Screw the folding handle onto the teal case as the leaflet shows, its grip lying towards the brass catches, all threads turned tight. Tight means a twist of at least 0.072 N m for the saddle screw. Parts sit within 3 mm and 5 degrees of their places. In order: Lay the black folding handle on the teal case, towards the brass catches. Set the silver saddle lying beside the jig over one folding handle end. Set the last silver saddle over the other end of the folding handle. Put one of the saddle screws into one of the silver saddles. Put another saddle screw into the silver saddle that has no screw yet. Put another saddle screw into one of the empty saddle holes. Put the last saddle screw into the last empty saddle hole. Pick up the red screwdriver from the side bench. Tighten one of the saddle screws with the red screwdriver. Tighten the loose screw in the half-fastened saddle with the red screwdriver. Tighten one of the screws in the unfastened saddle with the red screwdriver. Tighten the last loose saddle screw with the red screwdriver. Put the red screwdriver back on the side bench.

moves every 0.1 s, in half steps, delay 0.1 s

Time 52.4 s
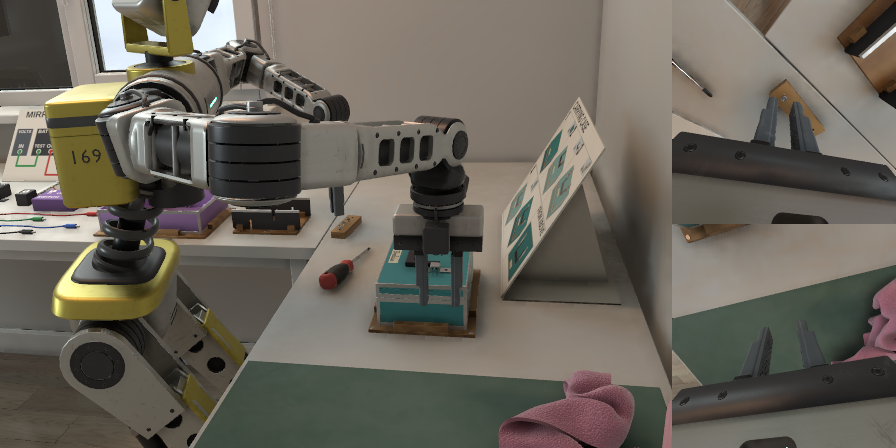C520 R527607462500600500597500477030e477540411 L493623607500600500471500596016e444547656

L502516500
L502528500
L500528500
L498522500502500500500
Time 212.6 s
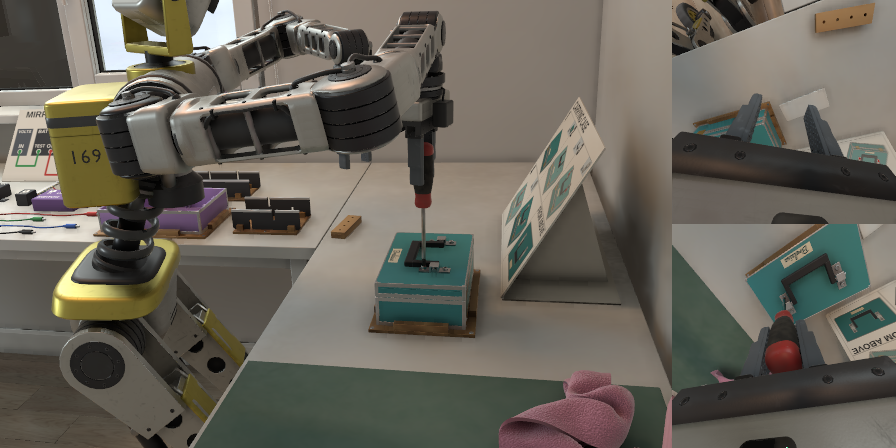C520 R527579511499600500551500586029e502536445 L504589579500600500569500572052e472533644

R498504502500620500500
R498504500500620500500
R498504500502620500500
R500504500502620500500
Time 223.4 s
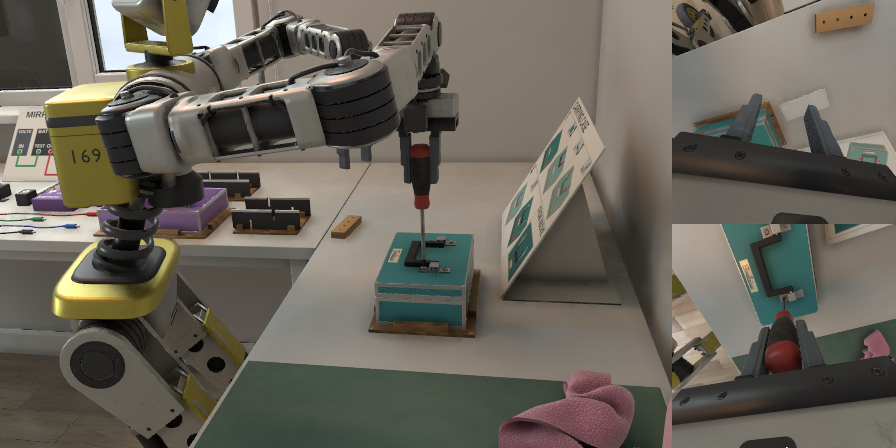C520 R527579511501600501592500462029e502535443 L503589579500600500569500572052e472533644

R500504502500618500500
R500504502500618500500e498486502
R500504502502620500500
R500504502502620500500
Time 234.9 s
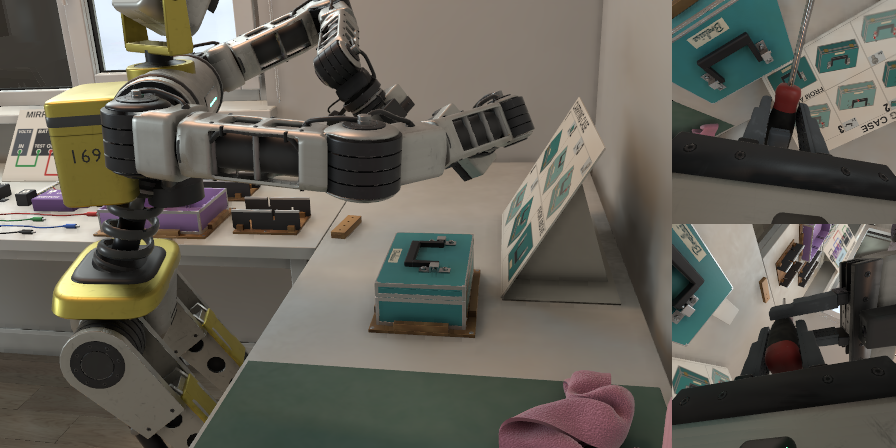C520 R529578536452543577438422505029e503551445 L530581538559581499563455563030e496522610

hold
hold
R504498496
R519484471
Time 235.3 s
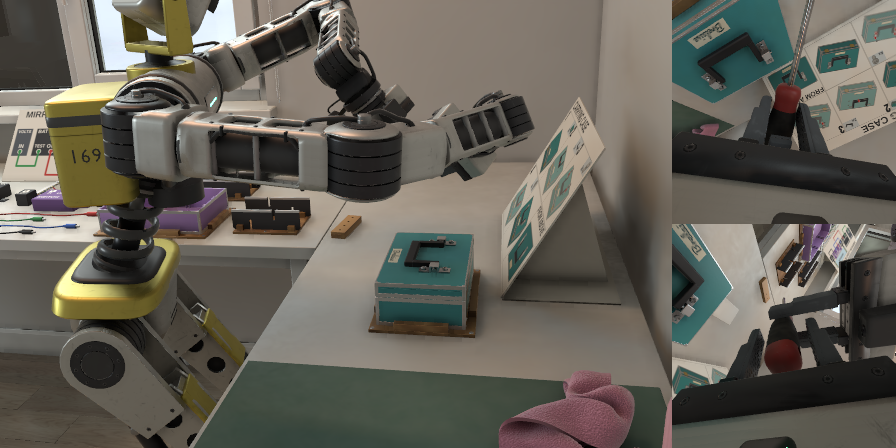C520 R529577536452543577438422505051e503551445 L529581538559581499563455563030e496522610

R535468443
R536468429
R526476427498500500500 L496504502502502502500
R516492410484502494500 L478528511512518510500
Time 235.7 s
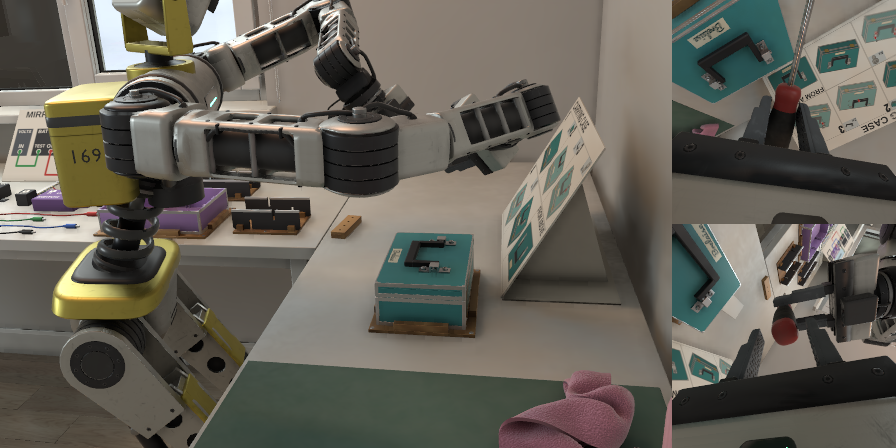C520 R536572524452543577438422506051e502549443 L529581538559581499563455563030e496522610

R505508390468504487500 L457556521523534521500e496510516
R495520376460504485500 L441578530527548531500e495518524
R487528372458506485500 L431590534529558535500
R485532370458506483500 L427594536527564537500
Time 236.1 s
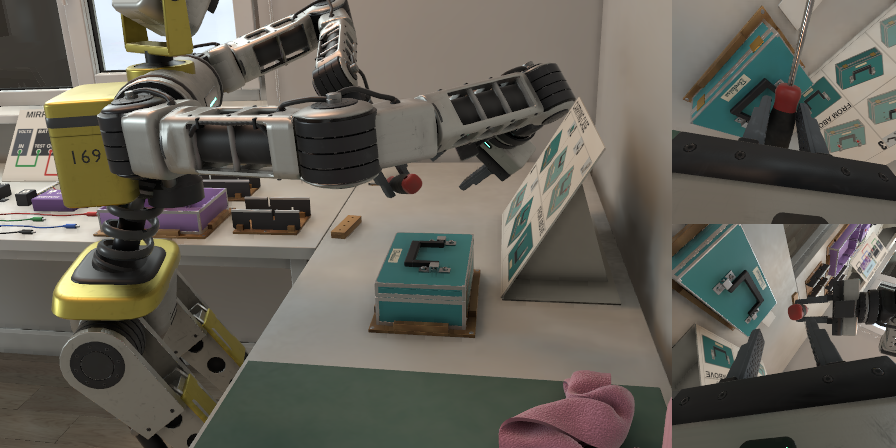C520 R536574500459564566432431525051e496543432 L520594543543590499585460534030e496525613

R485530368457506481500 L425594538523566537500
R485528368459508481500 L425594538519568538500
R485528368459510481500e437480446 L427592536515568538500e499538520
R487530366459508481500 L435580532509560534500e496536516
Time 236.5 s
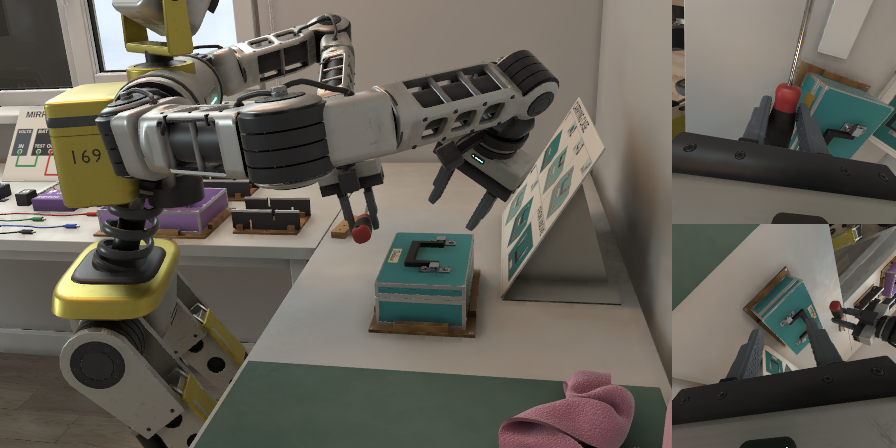C520 R533581472473585545426452548051e484538417 L503615551516599499597484482030e495534619

R487528368459508481500 L447564527505548526500e496532514
R487526368459510481500 L468536515502528516500e500518504
R487522368461510479500 L490512504500510506500
R487522376463510481500 L500500500500502500500
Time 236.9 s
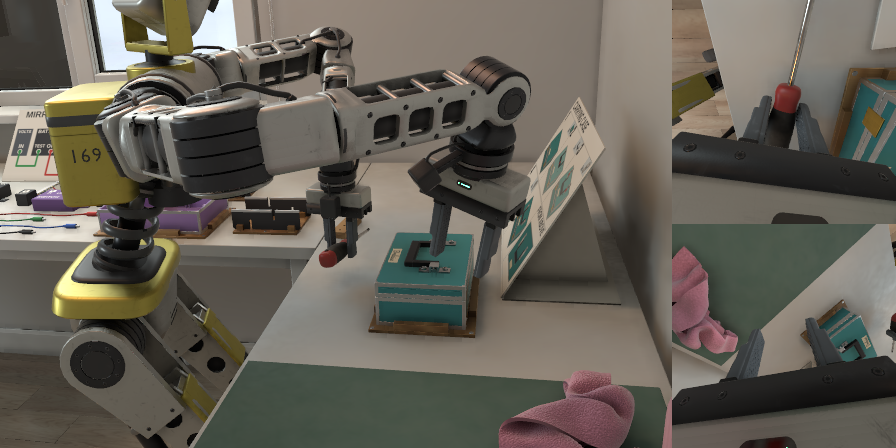C520 R530586443489598518425480563051e470536407 L494626556500600500589500455030e494540621

R489520394468508483500
R492512436480504489500
R497504478
hold
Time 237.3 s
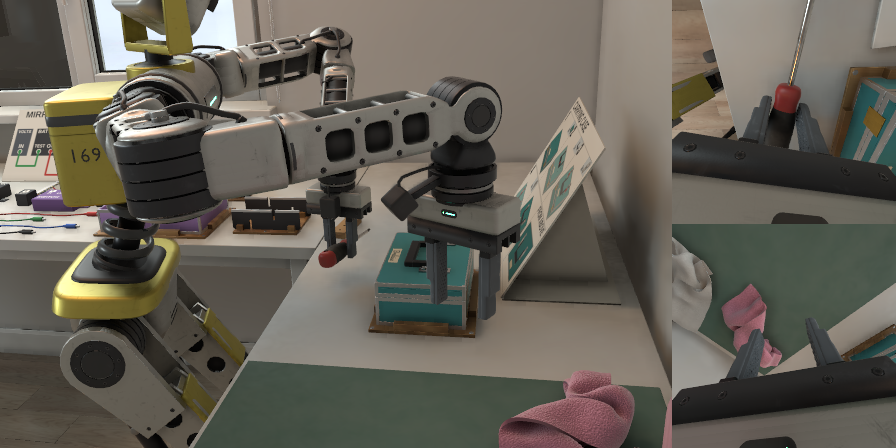C520 R527590424501600500427500569051e459539402 L494626556500600500589500454030e494540621

hold
L500520500
L498538502
R500500500 L498540502
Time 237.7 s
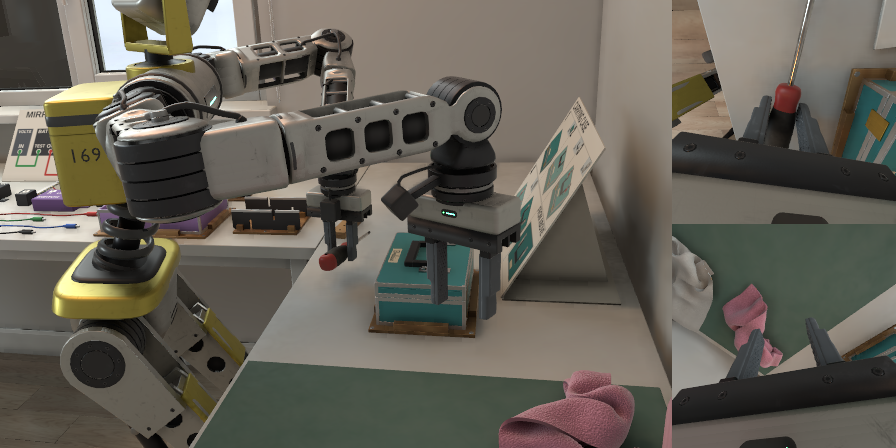C520 R528590425500600500427500569051e459539402 L494629556500600500589500454030e495541621

L498528500
L500522500502500500500
L500518500
L500512500
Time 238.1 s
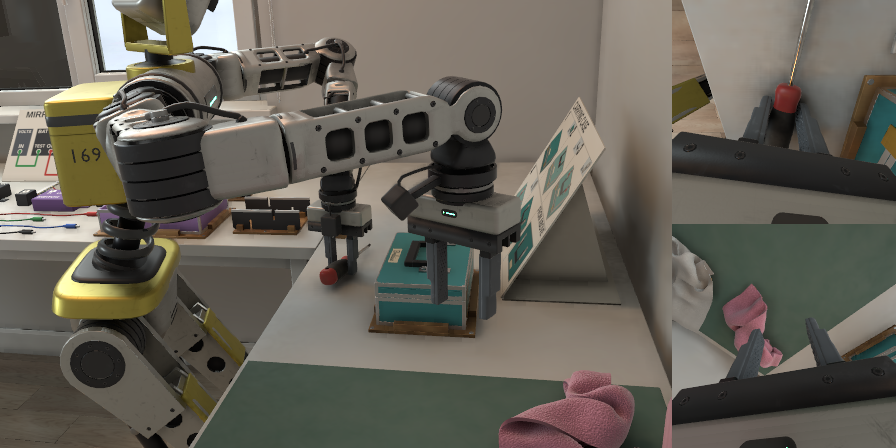C520 R528590425500600500427500569051e459539402 L494635556500600500589500454030e496546620

hold
hold
hold
L500500500500500500516
hold
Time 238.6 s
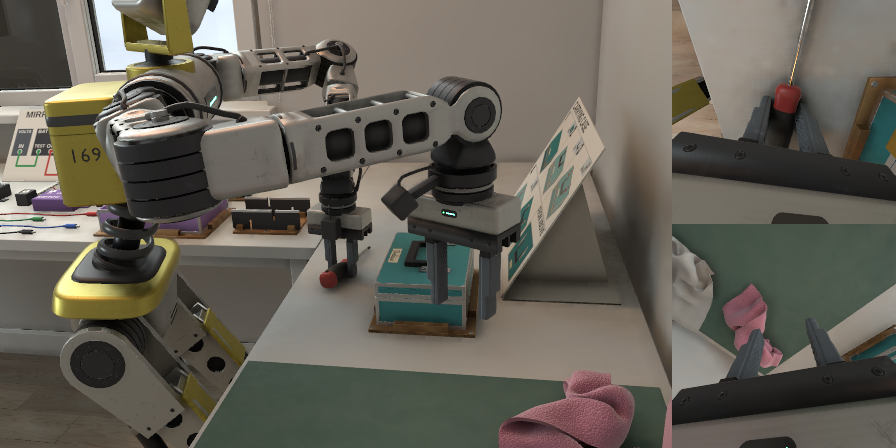C520 R528590425500600500427500569051e459539402 L494636556500600501589500454030e496547619

hold
hold
L500486500
L500464500
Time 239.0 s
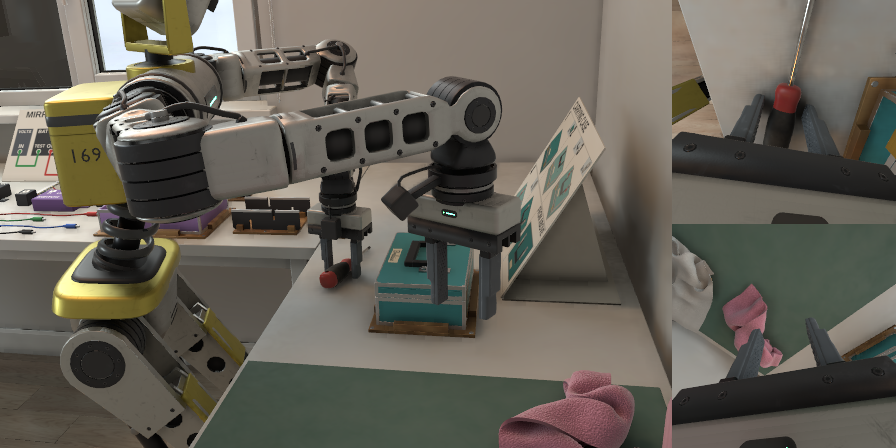C520 R528590425500600500427500569051e459539402 L494636556500600501589500454046e496547619

L498442504
L494430510e485452520
L485418524e469446539
L473408547e446442563
